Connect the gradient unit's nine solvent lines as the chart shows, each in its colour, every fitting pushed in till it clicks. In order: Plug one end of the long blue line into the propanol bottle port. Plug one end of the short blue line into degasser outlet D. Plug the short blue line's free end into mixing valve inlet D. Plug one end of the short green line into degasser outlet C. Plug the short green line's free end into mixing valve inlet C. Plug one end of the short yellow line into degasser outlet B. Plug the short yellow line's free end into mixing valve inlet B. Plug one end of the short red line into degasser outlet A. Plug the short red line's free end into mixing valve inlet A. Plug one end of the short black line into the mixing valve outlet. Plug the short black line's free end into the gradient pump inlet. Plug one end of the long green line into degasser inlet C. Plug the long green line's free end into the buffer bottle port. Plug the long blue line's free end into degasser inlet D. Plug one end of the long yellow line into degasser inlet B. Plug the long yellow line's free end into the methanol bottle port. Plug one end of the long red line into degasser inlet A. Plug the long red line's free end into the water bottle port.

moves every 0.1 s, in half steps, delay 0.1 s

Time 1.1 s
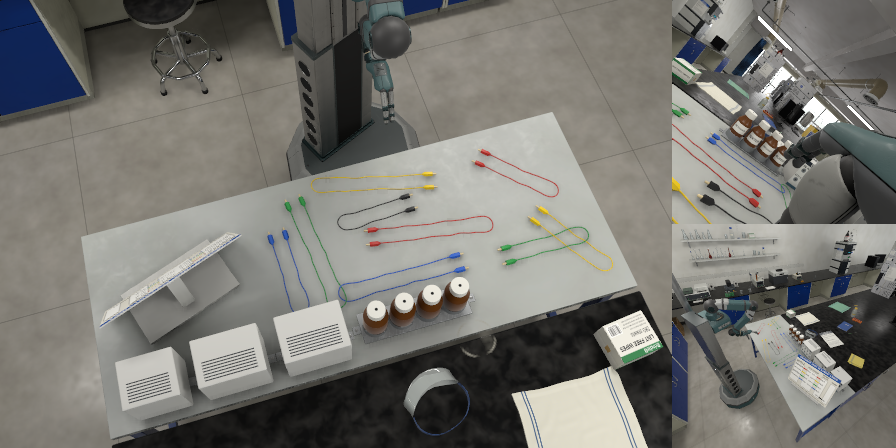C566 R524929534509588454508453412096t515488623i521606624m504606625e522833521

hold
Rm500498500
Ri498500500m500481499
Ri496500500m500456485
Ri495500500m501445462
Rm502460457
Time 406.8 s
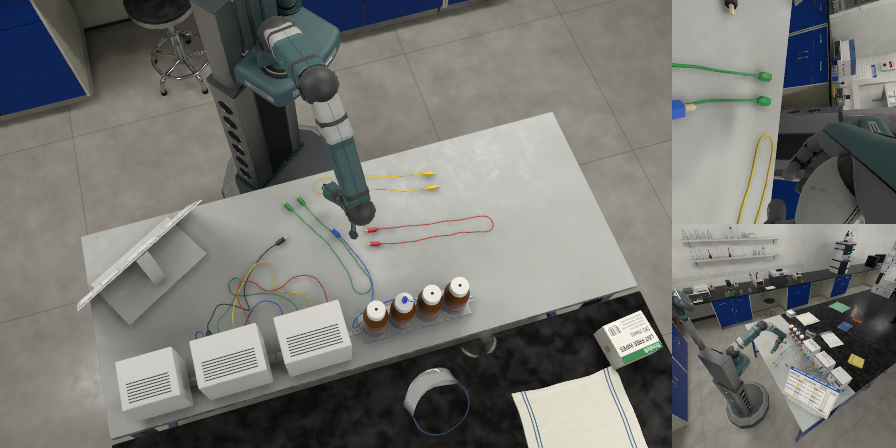C566 R488969483531581551414500551014t517526607i517567608m507543574e475861503

B522499420
B522498420
B521498423
B520499427
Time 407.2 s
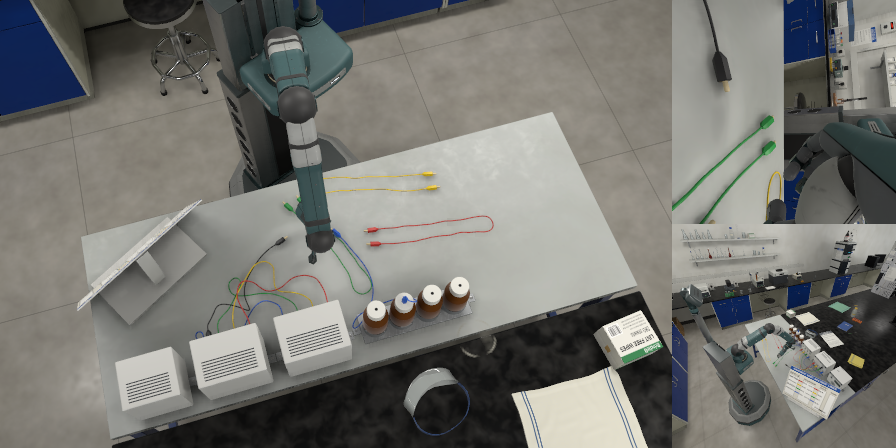C566 R471969469541581543427500568014t517526607i517567608m507543574e465861492

B518499433
B517499437
B514499444
B512499454
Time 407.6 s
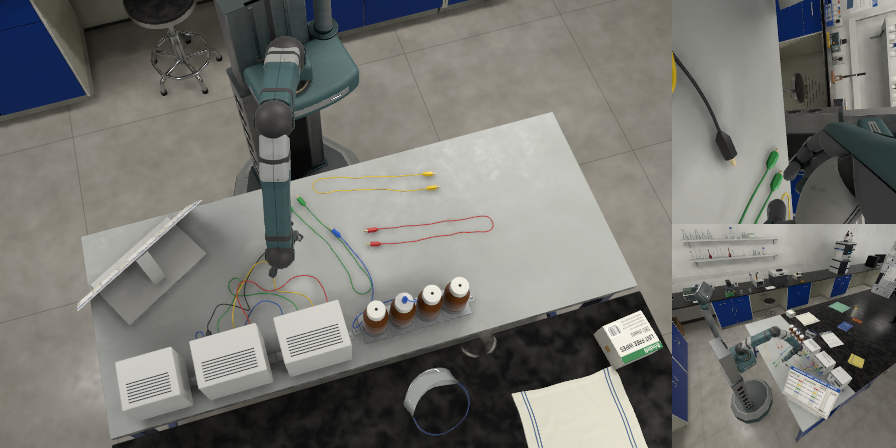C566 R453969458548581534441500581014t517526607i517567608m507543574e451861483

B509499463
R502500500 B507499472
R502500500 B504499483
R502500502
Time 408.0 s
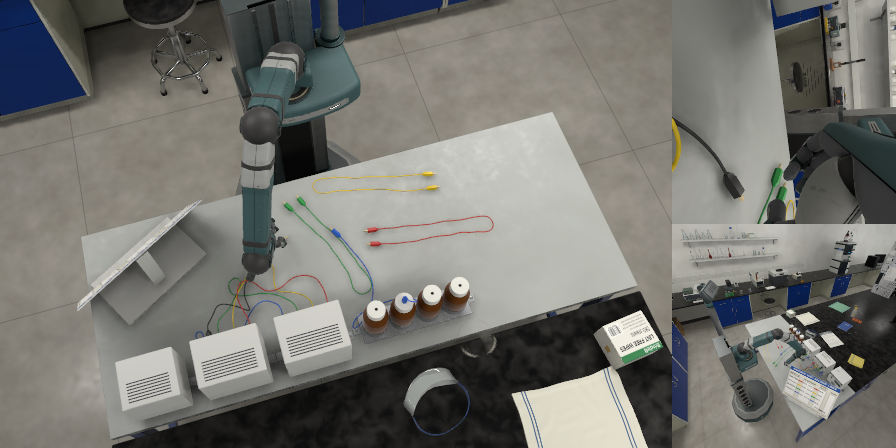C566 R444969455551581530449500586014t517526607i517567608m507543574e443861479

hold
hold
hold
R504520500 B500500500
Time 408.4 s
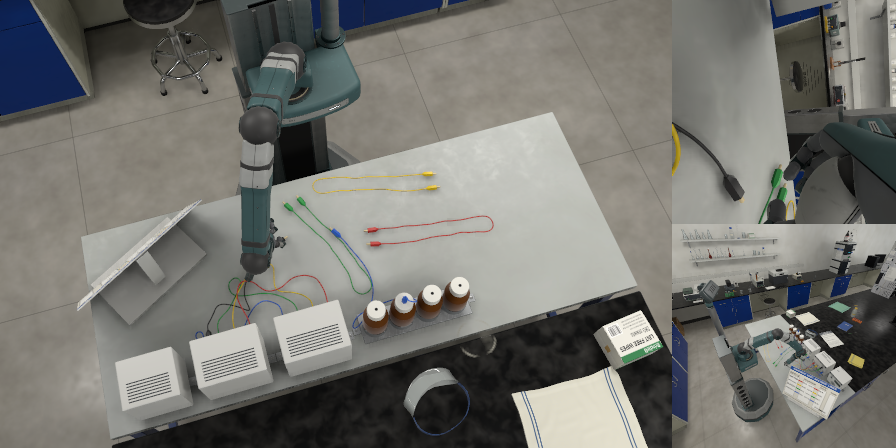C566 R444969455551581530450500586014t517526607i517567608m507543574e443861478

R506538501500498500500
R506544501
R502538500
R500524500
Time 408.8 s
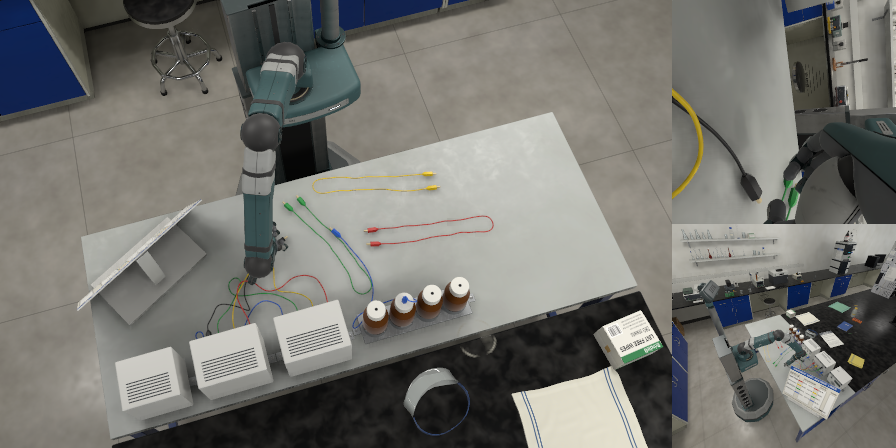C566 R445976455551581530449500586014t517526607i517567608m507543574e443865476

hold
hold
hold
R502508504
R502518506
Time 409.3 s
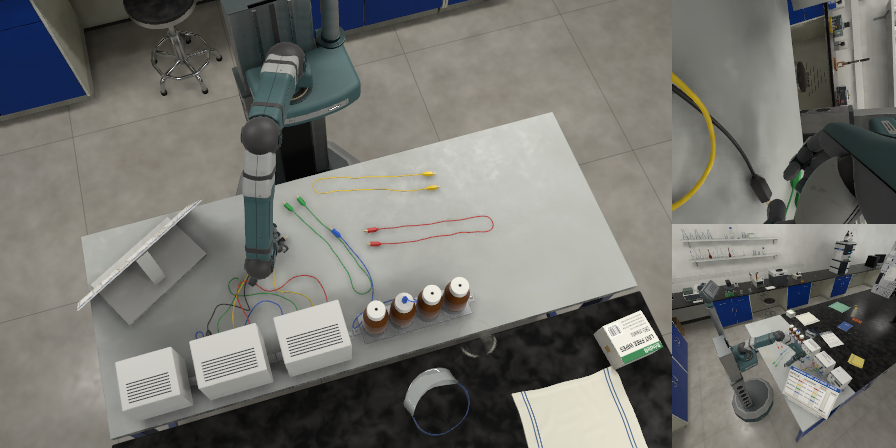C566 R445979455551581530449500586014t517526607i517567608m507543574e443868475

R502528504
R502532502
R500528500
R500520500
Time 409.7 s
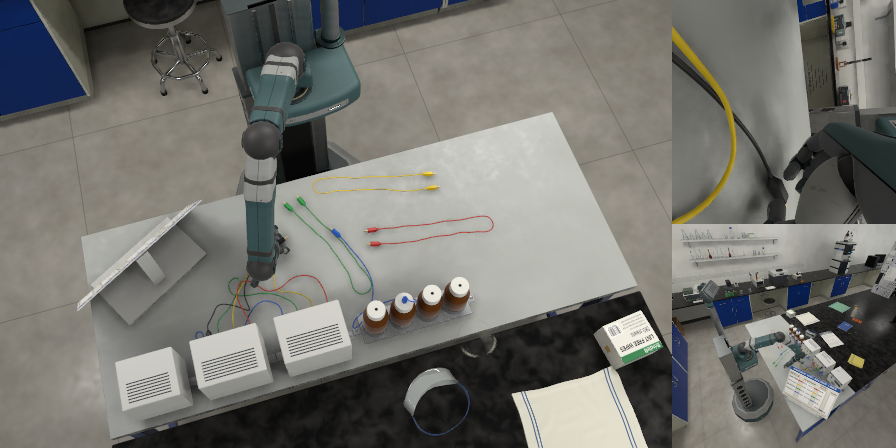C566 R445985456551581530448500586014t517526607i517567608m507543574e443872474

hold
Rt501505500i500495500
Ri500496501
Ri500496501
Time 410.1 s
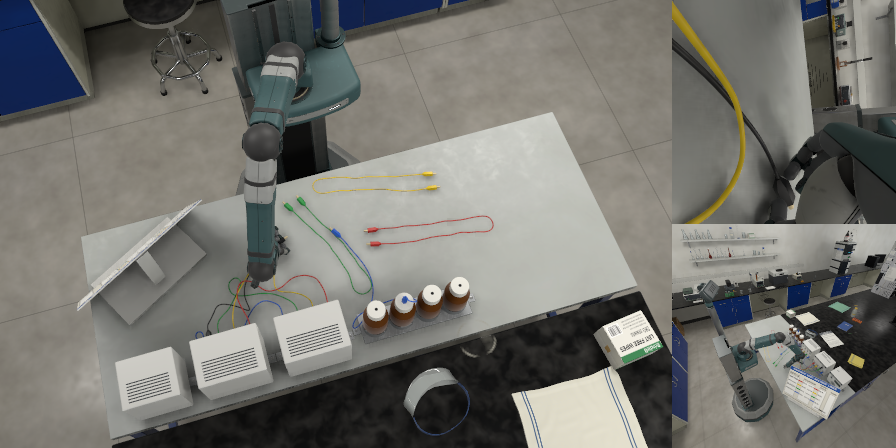C566 R445985456550581530449500586011t517528606i517565607m507543574e443872474

Ri500496501
Ri501496501
Rt501502500i501496500
Rt501503500i501496500
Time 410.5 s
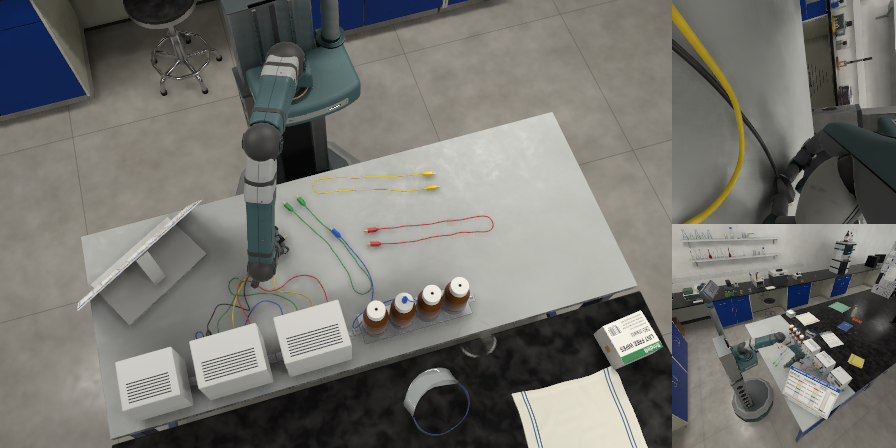C566 R445985456550581530449500586006t517532606i518562607m507543574e443872474

Ri500496500
Rt501499500i500499500
Rt501501499i500498499m500500498
R500508500500500500500t501504498i501496498m500500497
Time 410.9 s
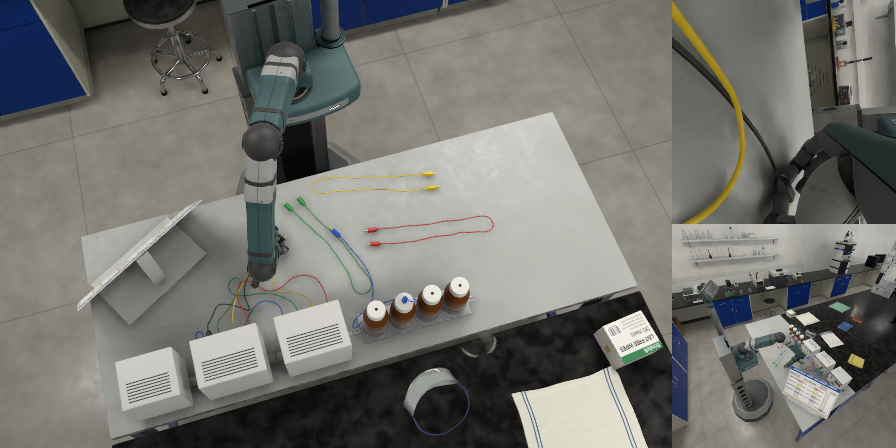C566 R445985456550581530449500586005t517533606i518561607m507543574e443872474

Rm500500497
Ri501495499m500500497
Rm500500497
hold
Rm500500497
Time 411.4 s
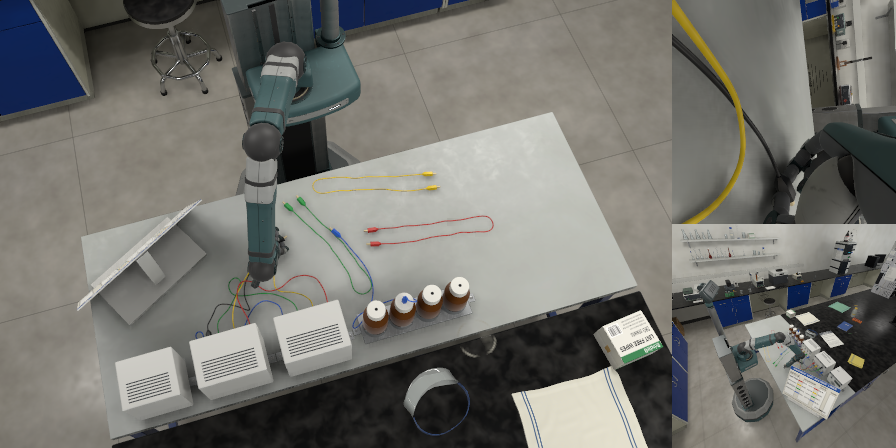C566 R445985456550581530449500586003t517534605i518561606m507543569e444872474

hold
R498504500t501506498i501493498m500500497
R498496500t502512495i502488495m500501498
R498484500t503518490i504482490m500501498
R498468500500498498500t502517491i503484491m500501498
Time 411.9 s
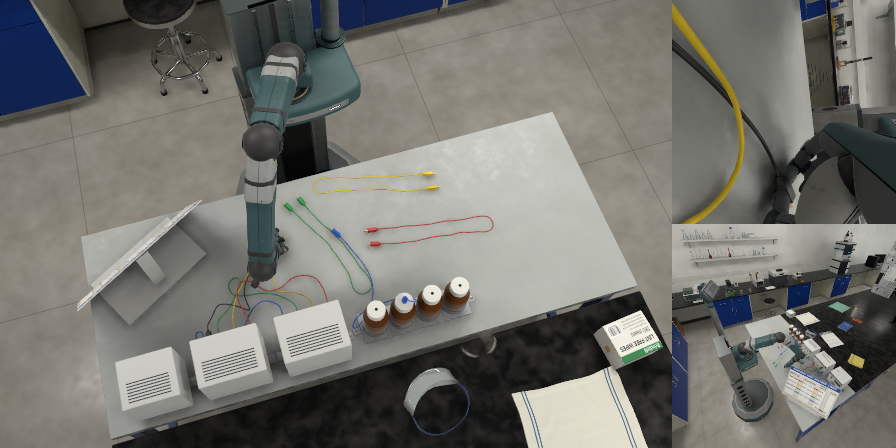C566 R445985456550581530449500586002t518534605i518559607m507544565e443872474

R498460500497496494500t501514493i503487493m500501498
R496462498490486481500t500509496i502491496m500501498
R494468497481474467500
R487472491477466460500t501511495i499489494
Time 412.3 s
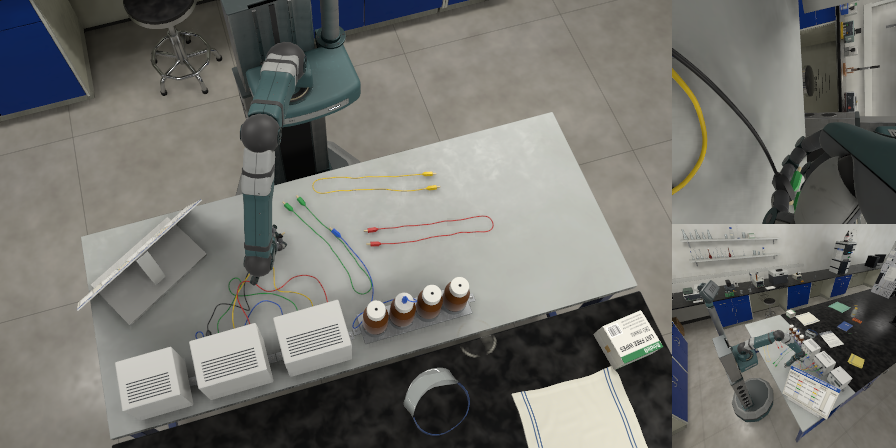C566 R445976455557576530441513580003t518535606i520559607m507545562e442863477

R479474488474460458500
R474478482472458458500t501508496i501491496
R472482478471456460500t501510495i502490495
R472488476471454462500
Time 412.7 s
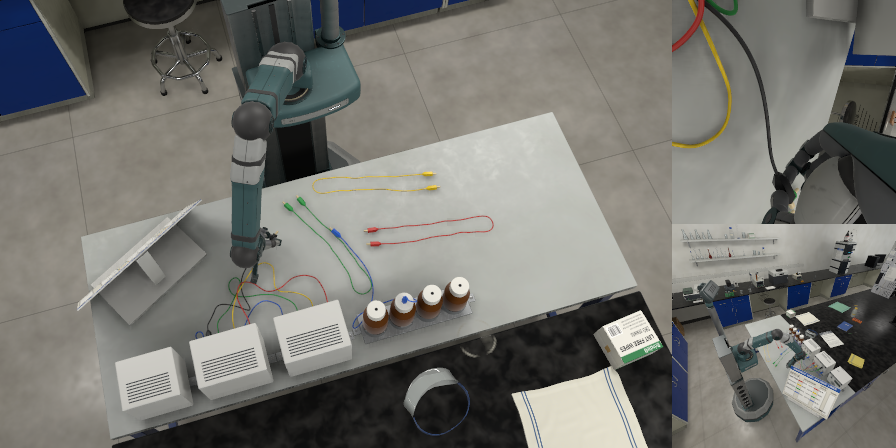C566 R441971453568565534431542558003t518535606i519559607m507545562e439859480

R470492476471452464500t500509495
R470492476471450466500
R472492476471448470500t500511494i501489494
R474494476472446472500t501513492i502487492
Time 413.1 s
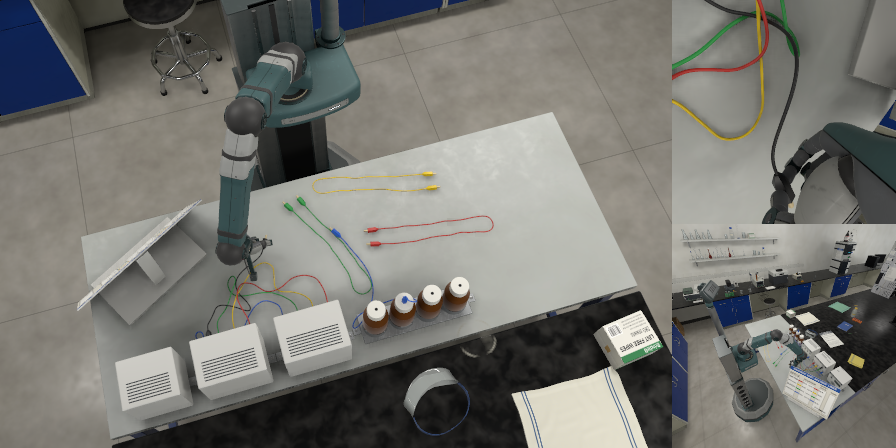C566 R435969448569555546430569522003t518535606i519559607m507545562e435857482

R474498476474446476500t501515491i503485491
R472498476474444478500t501517490i503484490
R474498476474442480500t501519489i504482489
R476498476474442482500i504482488
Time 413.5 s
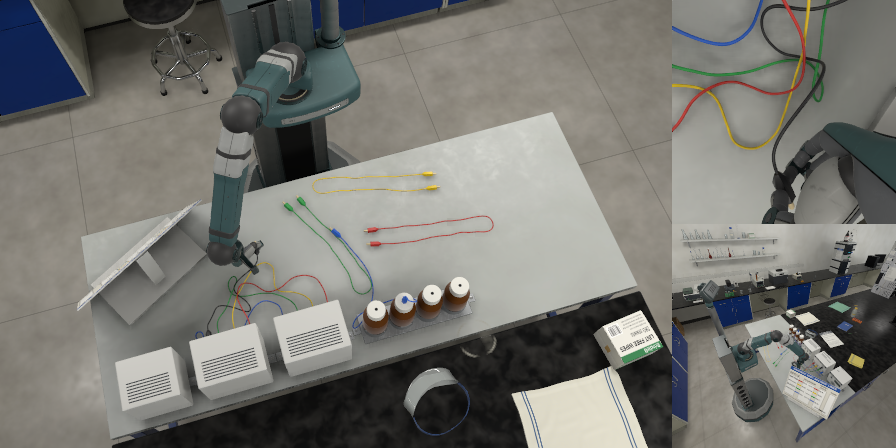C566 R428968443554555563446581476002t519535606i519559607m507545562e432856483

R476498476475442484500t501520489i503481488
R476498478475440486500i504481488
R476500480477440488500
R478500482479442492500
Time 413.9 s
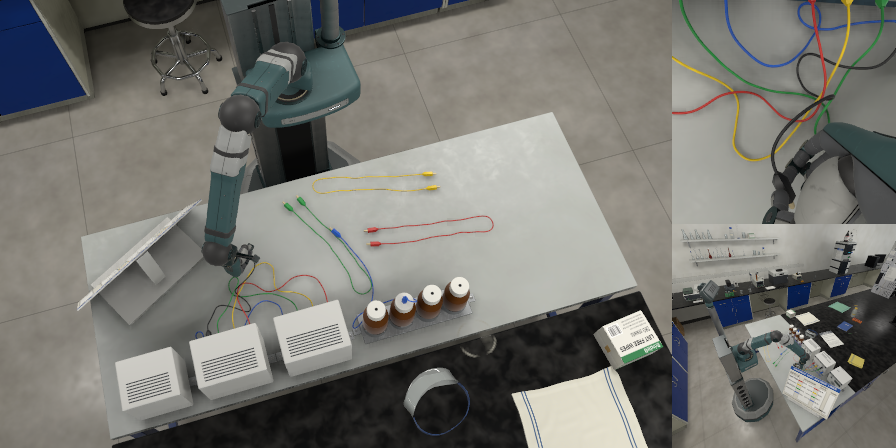C566 R423968439534562571468579447002t518536606i519559608m507545562e431856484

R480502482479444494500
R483500483482448496500
R487502487486456497500
R491500493492474499500
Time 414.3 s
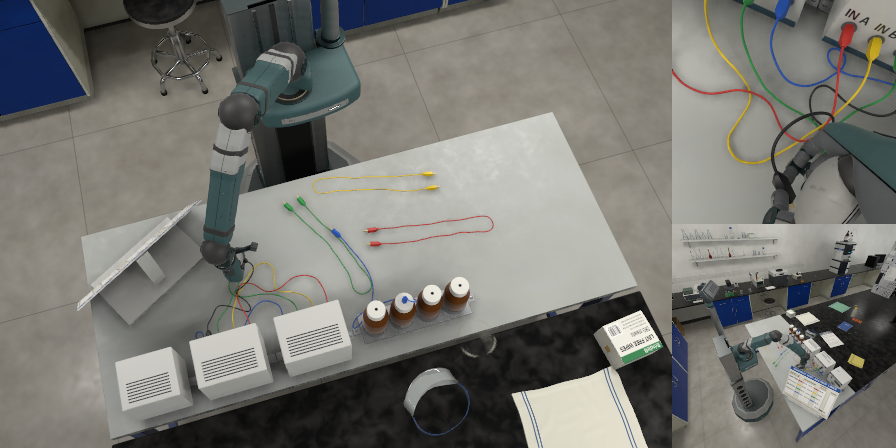C566 R418969435509570571496571430002t518536606i518559608m507545562e431855484

Rt501516491i504483490
Rt500512494i502487493m500500499
Rt500508496i502490495
B501500500
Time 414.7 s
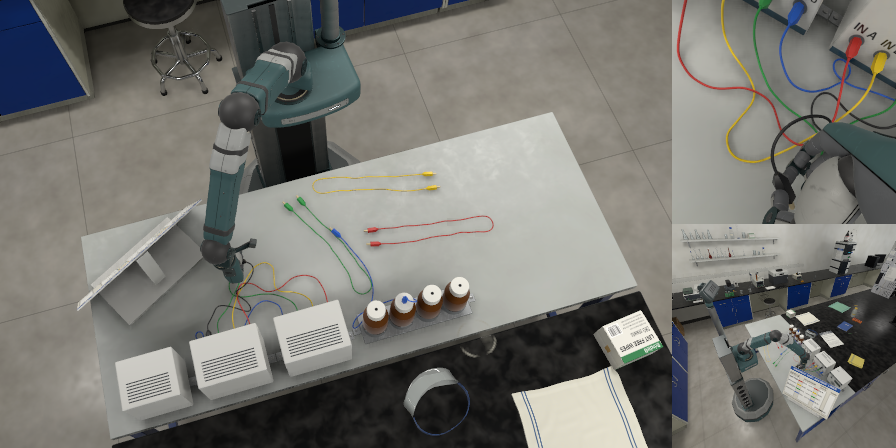C566 R417969435504572569501569428002t518535606i518559608m507545562e431855484

Rm500500501 B510500500
B524500500
B536500501
B537500503
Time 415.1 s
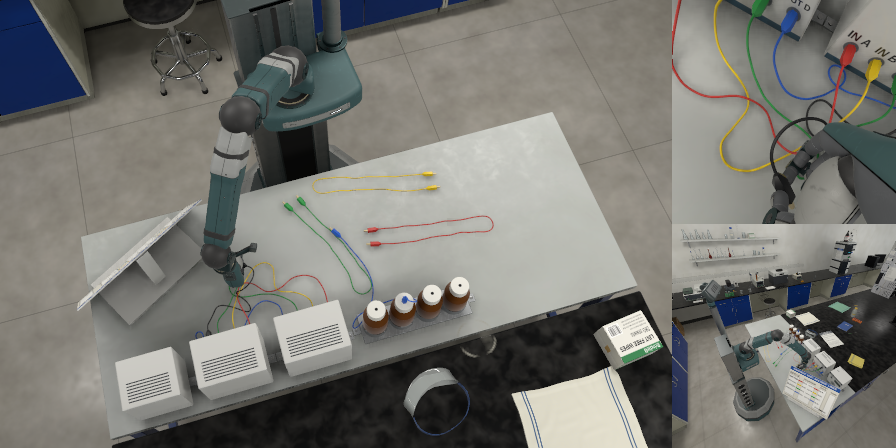C566 R418969429504572569501569428003t518535606i518559608m507545562e432855480

B527500502
hold
hold
hold
